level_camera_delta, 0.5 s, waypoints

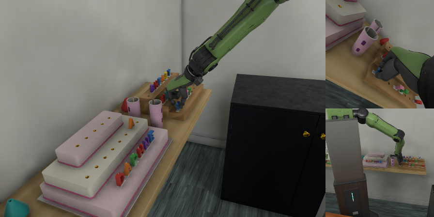R 39 424 798, 7 99 16, -92 0 38, 0, tips 15 36 124, 17 56 126, 6 44 71, -10 40 62. Base. Camera 478, -2 48 88, 100 4 0

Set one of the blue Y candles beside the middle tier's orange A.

R500490500500500500501t501508498i501491497m500500495r500501495 B500500500
